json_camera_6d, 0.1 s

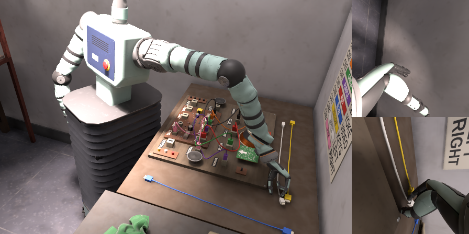R 360 272 1049, -24 97 -2, 93 23 -28, 12, tips 12 23 105, 12 57 106, 5 37 63. L -438 -34 1730, 72 -61 33, 23 -25 -94, 81, tips 13 10 103, 18 -89 104, 3 -90 105. Base. Camera 1613, 4 -82 -56
{"right": {"position": [0.360, 0.272, 1.049], "rotation": [0.268, 0.082, 0.960, 0.933, 0.225, -0.280], "gripper": 0.012, "thumb": [0.012, 0.023, 0.105], "index": [0.012, 0.057, 0.106], "middle": [0.005, 0.037, 0.063]}, "left": {"position": [-0.438, -0.034, 1.730], "rotation": [-0.659, -0.752, 0.038, 0.229, -0.248, -0.942], "gripper": 0.081, "thumb": [0.013, 0.010, 0.103], "index": [0.018, -0.089, 0.104], "middle": [0.003, -0.090, 0.105]}, "base": [0.000, 0.000, 0.000]}

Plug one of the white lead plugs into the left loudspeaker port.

{"right": {"position": [0.359, 0.276, 1.048], "rotation": [0.266, 0.081, 0.961, 0.933, 0.229, -0.277], "gripper": 0.017, "thumb": [0.014, 0.022, 0.105], "index": [0.011, 0.065, 0.107], "middle": [0.005, 0.037, 0.063]}, "left": {"position": [-0.437, -0.034, 1.730], "rotation": [-0.658, -0.752, 0.037, 0.229, -0.246, -0.942], "gripper": 0.081, "thumb": [0.013, 0.010, 0.103], "index": [0.018, -0.089, 0.104], "middle": [0.003, -0.089, 0.105]}, "base": [0.000, 0.000, 0.000]}
